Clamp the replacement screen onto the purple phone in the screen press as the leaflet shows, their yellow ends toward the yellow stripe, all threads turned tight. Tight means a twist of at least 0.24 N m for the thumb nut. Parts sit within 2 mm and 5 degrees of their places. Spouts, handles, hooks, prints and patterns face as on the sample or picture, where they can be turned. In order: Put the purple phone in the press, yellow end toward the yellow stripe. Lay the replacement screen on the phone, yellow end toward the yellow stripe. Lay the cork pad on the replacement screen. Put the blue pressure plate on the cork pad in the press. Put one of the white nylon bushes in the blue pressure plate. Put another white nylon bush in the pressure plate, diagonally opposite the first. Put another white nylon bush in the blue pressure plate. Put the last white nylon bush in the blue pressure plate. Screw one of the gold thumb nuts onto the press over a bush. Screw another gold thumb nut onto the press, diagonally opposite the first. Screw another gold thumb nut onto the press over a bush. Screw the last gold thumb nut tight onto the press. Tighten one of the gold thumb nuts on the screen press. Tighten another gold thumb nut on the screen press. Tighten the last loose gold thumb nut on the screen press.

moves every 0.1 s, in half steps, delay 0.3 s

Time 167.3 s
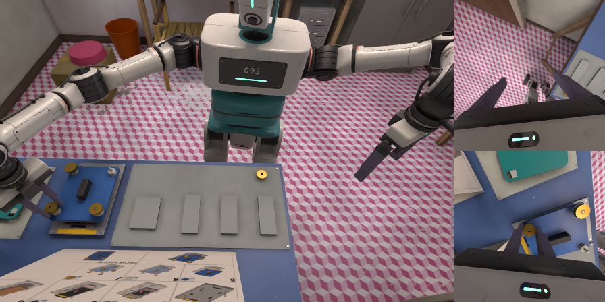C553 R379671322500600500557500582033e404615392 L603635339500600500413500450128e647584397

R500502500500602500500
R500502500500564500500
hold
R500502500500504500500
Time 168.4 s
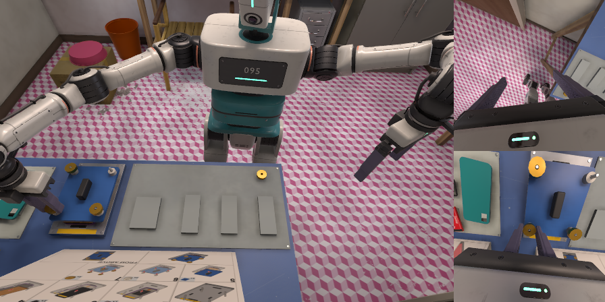C553 R379671322500600500600500496033e404616391 L603635339500600500413500450128e647584397

hold
R500500500500492500500
R500500500500454500500
R500500500500414500500e499492502 Le500500500
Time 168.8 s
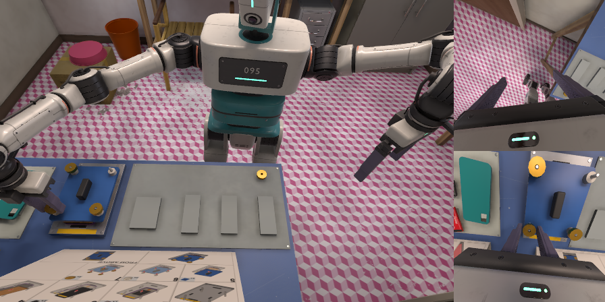C553 R379671322500600500600500496040e404616391 L603635339500600500413500450128e647584397

R498500499500396500500
R498498499500392500500
R501498498500390500500
R502500501500392500500
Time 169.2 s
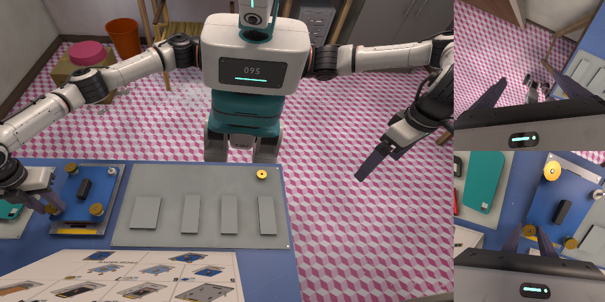C553 R379671322500600500596500529040e404615392 L603635339500600500413500450128e647584397

R500500500501392498500
R500500500501392498500
R500500500500392500500e498492503 Le500500500
R499500502500392500500
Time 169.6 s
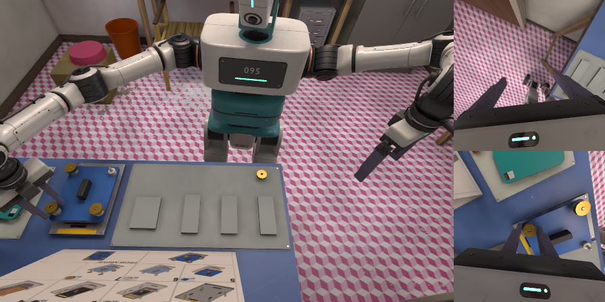C553 R379671322500600500545500589040e404615392 L603635339500600500413500450128e647584397

R500498500500390500500
R501500498500390500500
R500500500500392500500
R500500500500392500500
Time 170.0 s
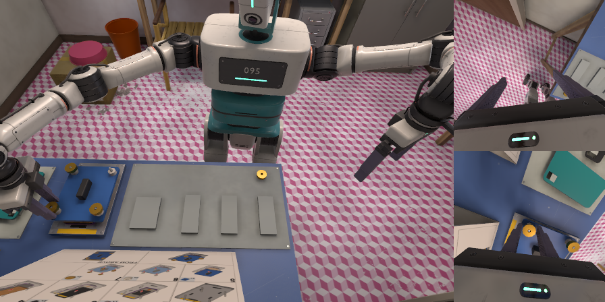C553 R379671322500600500466500594040e404614392 L603635339500600500413500450128e647584397

R500500500500392500500
R500500500500392500500e500494500
R500500500500392500500
R500500500500392500500
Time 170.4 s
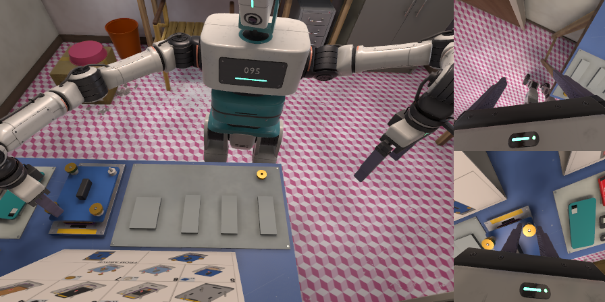C553 R379671322500600500408500540040e404614392 L603635339500600500413500450128e647584397

R499502502500392500500
R500500500500390500500
R500500500500390500500
R500500500500392500500e502492501
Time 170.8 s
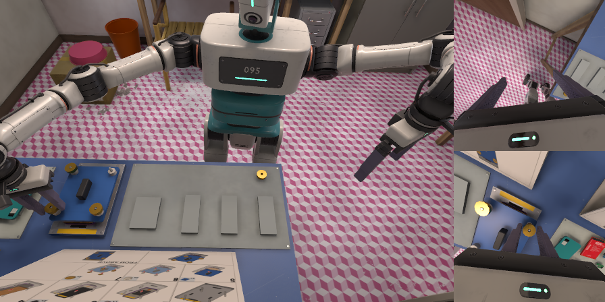C553 R379671322500600500408500461040e404614392 L603635339500600500413500450128e648583397

R500500500500392500500
R498498499500392500500
R500498500500392500500
R500500500500392500500
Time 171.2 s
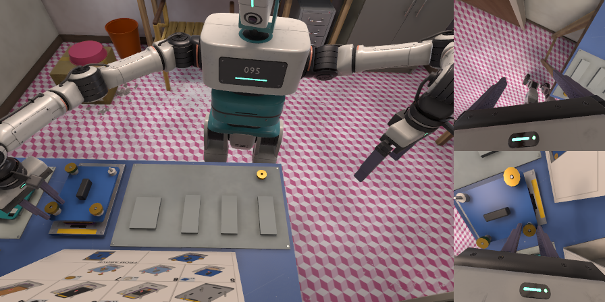C553 R379671322500600500466500406040e404613392 L603635339500600500413500450128e647584397

R500500500500392500500
R500500500500398500500
R500500500500436500500
hold
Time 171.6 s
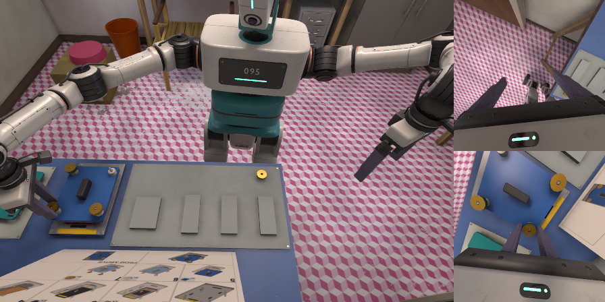C553 R379671322500600500545500411040e404613391 L603634339500600500413500450128e647584397

hold
R500500500498500499489
hold
R500500500500500500500
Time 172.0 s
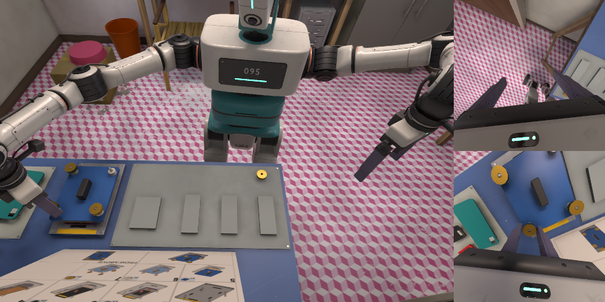C553 R379671322500600500581500442040e404613391 L603635339500600500413500450128e647584397

hold
R500500500500508500496e499494502
R500500500500546500500e499492502
R500500500500586500500
